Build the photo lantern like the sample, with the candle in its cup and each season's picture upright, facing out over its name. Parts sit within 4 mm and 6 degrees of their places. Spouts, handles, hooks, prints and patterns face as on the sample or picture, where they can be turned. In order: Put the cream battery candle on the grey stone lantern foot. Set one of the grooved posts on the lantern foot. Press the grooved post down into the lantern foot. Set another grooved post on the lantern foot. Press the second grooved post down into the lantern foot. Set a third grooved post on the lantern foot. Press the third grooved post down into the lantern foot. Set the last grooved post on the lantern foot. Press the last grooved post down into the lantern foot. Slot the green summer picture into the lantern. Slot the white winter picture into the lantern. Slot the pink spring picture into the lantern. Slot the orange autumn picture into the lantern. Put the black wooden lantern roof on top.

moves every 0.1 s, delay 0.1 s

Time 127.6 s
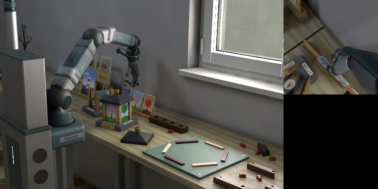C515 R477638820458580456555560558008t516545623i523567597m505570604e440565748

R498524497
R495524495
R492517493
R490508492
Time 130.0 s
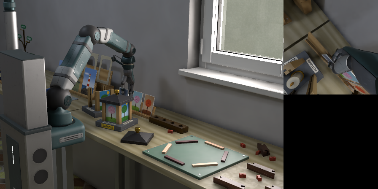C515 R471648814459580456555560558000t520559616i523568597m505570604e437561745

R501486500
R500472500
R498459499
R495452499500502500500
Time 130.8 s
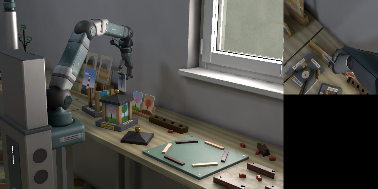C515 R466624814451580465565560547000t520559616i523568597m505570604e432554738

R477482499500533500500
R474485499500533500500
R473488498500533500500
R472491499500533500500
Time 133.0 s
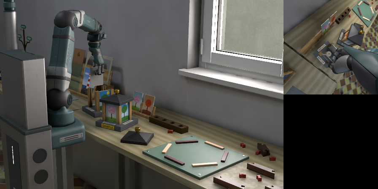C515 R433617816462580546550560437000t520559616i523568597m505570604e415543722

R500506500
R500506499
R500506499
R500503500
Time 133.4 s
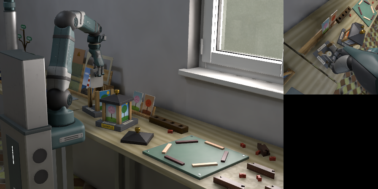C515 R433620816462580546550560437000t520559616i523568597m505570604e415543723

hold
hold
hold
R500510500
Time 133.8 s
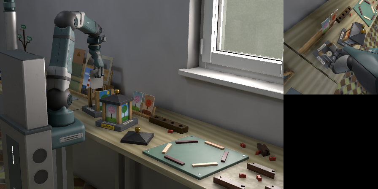C515 R433621816462580546550560437000t520559616i523568597m505570604e415543723

R500521500
R500525500
R500524500
R500525499
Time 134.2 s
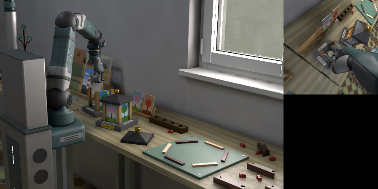C515 R433629816462580546550560437000t520559616i523568597m505570604e415544725

R500525500
R500523500
R500521500
R500517499
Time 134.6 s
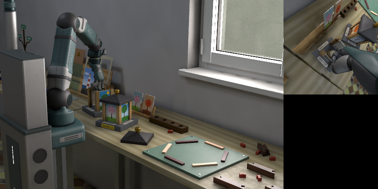C515 R433640816462580546550560437000t520559616i523568597m505570604e416545728

R500512500
R500509499
R500507500
hold
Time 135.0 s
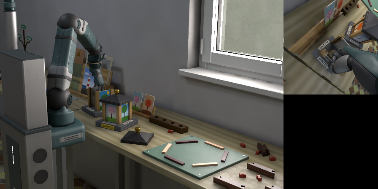C515 R433645816462580546550560437000t520559616i523568597m505570604e417546730

hold
Rt498494503
hold
Rt497494503
R500500500t498493503
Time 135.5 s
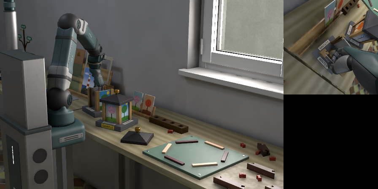C515 R433646816462580546550560437000t519556618i523567597m505570604e417547731

Rt499494503
hold
hold
Rt500499501
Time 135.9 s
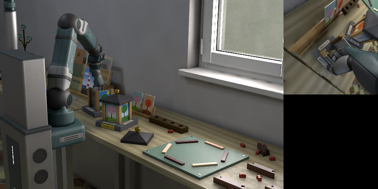C515 R433646816462580546550560437006t517548622i523567597m505570604e417547731

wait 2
R501487498t500499500
R503473497500498500500
R509463497500493500500t500499500
R516460497500486500500t500499500
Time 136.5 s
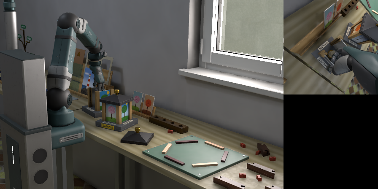C515 R433640815462580546551560438007t517547622i523567597m505570604e416545728

R529473495500475500500t499499500
R540489493500466500500
R545501492500463500500
R546504491501462500500t500499500
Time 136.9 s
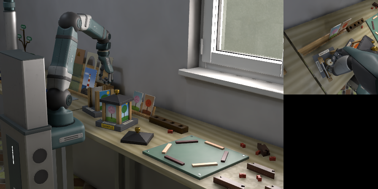C515 R445628813448580530569560459008t516546622i523567597m505570604e420545726

R546505491501462500500
R547505491501462500500
R547505492501462500500
R548505492501462500500
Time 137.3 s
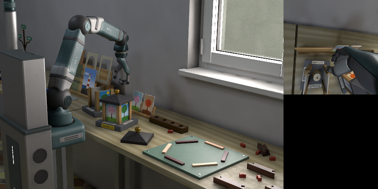C515 R465630808440580498580560503009t516545622i523567597m505570604e429549730

R548506492500462500500
R546507492501463500500
R534510494501471499500
R521513496501480499500
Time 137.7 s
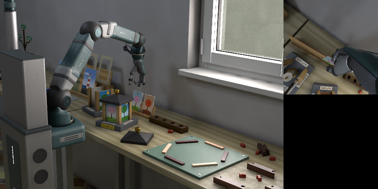C515 R486633803450580466566560545009t516545622i523567597m505570604e441557736

R510512498500488500500
R504509499500495500500
hold
R500501500
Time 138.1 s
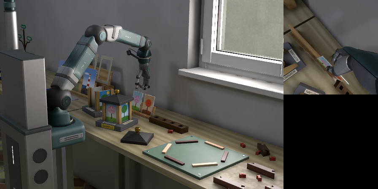C515 R492638802459580457555560558009t516545622i523567597m505570604e445560738

R500500500500500500500
hold
R500502500
R499513500
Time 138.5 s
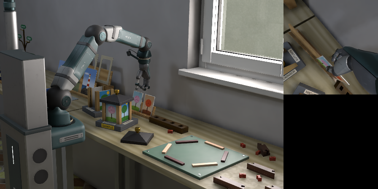C515 R492638802459580457555560558009t516545622i523567597m505570604e445560738

R498524499500499500500
R496524496
R493517493
R491509492
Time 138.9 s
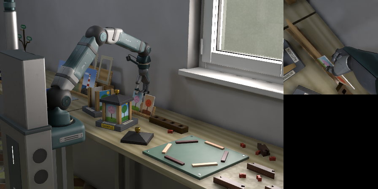C515 R491646801459580456555560558009t516545622i523567597m505570604e445561739

R490503491
R491500492
R493499494
R496499497
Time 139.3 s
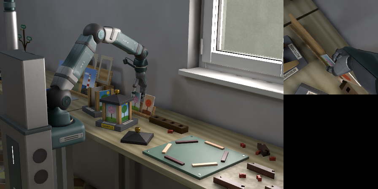C515 R487648798459580456555560559009t516545622i523567597m505570604e443558737

hold
hold
Rt501507497
hold
Rt502507497
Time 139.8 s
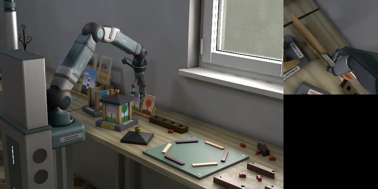C515 R486648797459580456555560558007t516546622i523567597m505570604e442557736

Rt502507497
Rt502507497
Rt501506496
Rt501506496
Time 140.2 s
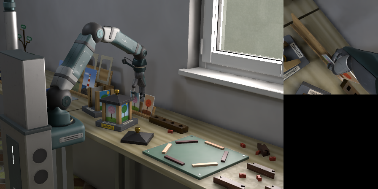C515 R486648797459580456555560558000t519556618i523567597m505570604e442557736

Rt501506496
Rt501506496
hold
hold
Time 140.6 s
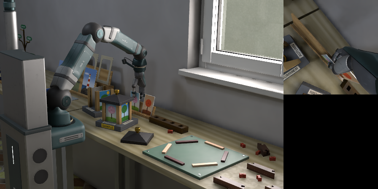C515 R486648797459580456555560558000t519559616i523568597m505570604e442557736

R500486500
R500470500
R498457499
R495452499
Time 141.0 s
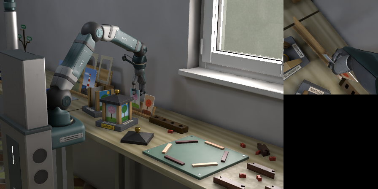C515 R486642797459580456555560559000t519559615i523568597m505570604e441556735

R488450500500501500500
R480453501500503500500
R468462500500504500500
R459472500499503501500
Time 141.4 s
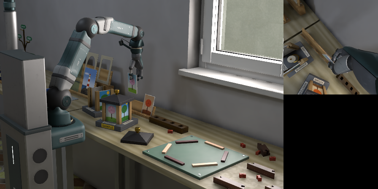C515 R481621797459581458556559558000t519559615i523568597m505570604e435551730

R452481500499503501500
R449488500500504500500
R448492498500504500500
R448495498499503500500
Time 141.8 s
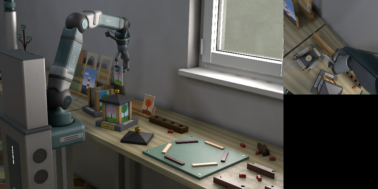C515 R461612797456580460559560555000t519559615i523568597m505570604e424545723

R448498498499503500500
R450500497500504500500
R461505497500503500500
R475511498500502500500
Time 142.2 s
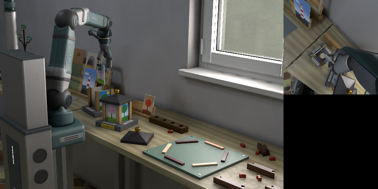C515 R438611795454580462562560551000t519559615i523568597m505570604e416541715

R488512500
R496509500
hold
hold
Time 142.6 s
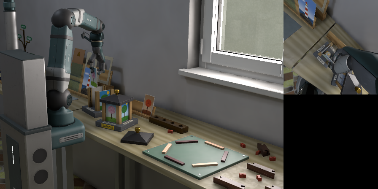C515 R431615795453580463562560550000t519559615i523568597m505570604e414540713

hold
R499502499499500500500
R498505499
R498506499
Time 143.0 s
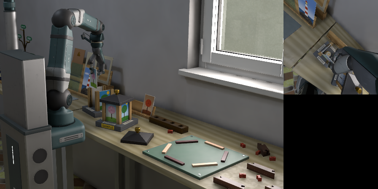C515 R431616795453580462562560550000t519559615i523568597m505570604e414540714

R499506499499499500500
R500506499
R500506500500500500500
R500506500
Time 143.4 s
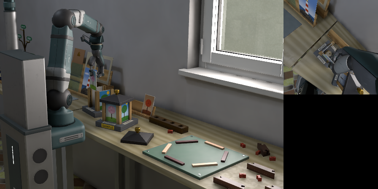C515 R430619794453579461562561550000t519559615i523568597m505570604e414541714

R500506500
R500504500
hold
hold
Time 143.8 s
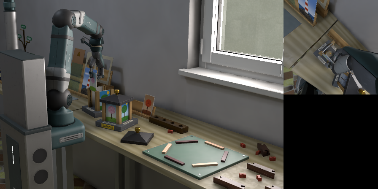C515 R430621794453579461562561550000t519559615i523568597m505570604e414541715

hold
R501510500
R501520500
R501525500
R501525500
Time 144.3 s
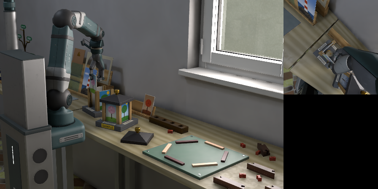C515 R430625794453579461562561550000t519559615i523568597m505570604e415541716

R500525500
R500524500
R500523500
R500521500
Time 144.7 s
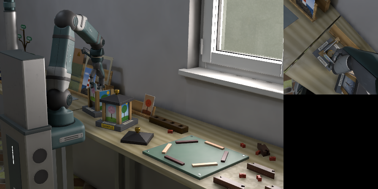C515 R431636795453579461562561550000t519559615i523568597m505570604e416542719

R500517500
R500512500
R500509499
R500507500
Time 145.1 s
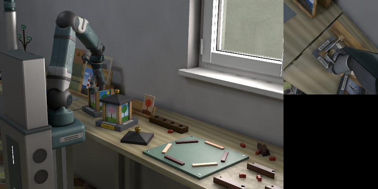C515 R431644795453579461562561550000t519559615i523568597m505570604e417543722

hold
R500501500
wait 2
Rt499493504
hold
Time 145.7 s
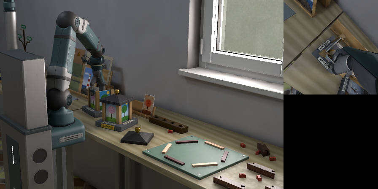C515 R431645795453579462562561550000t519559615i523568597m505570604e417543723

Rt499493503
Rt499493503
Rt499495503
hold
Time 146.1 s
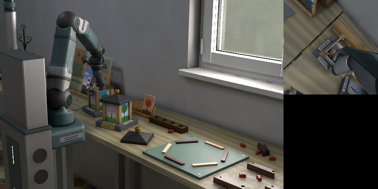C515 R431646795453579461562561550003t518551619i523567597m505570604e417544723

Rt499497502
Rt499497501
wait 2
R501486501
R504471501
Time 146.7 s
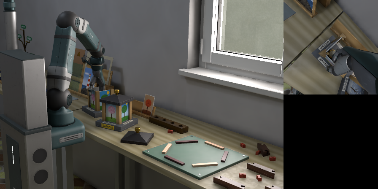C515 R431645795453579461562561550009t517545622i523567597m505570604e417544723

R513461499
R524459497500499500500
R541474495500498500500
R554492493500497500500
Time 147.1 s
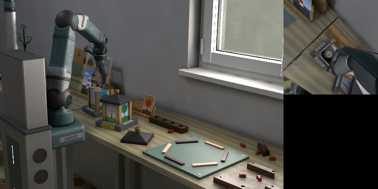C515 R436630794453580461562561550009t516545622i523567597m505570604e417542718

R561502491500497500500
R561505491500497500500
R561506491500496500500
R561507491500496500500
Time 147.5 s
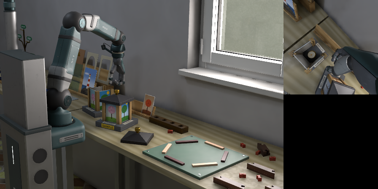C515 R461629791455580460560561553009t516545622i523567597m505570604e425544722

R561507491500497500500
R561506491500497500500
R561506491501497499500
R556507492501497499500
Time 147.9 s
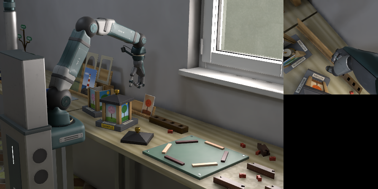C515 R488631787456579457557561555009t516545622i523567597m505570604e438551727

R542510494
R526514496500498500500
R512513498
R504510499
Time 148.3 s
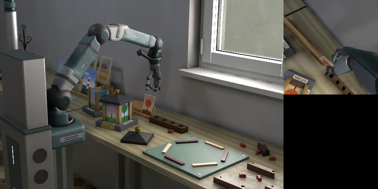C515 R507635784458580456555561557009t516545622i523567597m505570604e450558731

R500505500
hold
hold
hold
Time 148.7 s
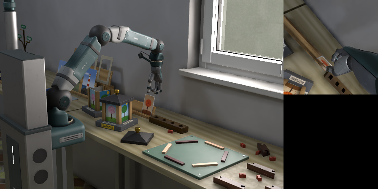C515 R508638784458580456555560558009t516545622i523567597m505570604e451559731

R499513499
R498526498
R496525496
R493517494
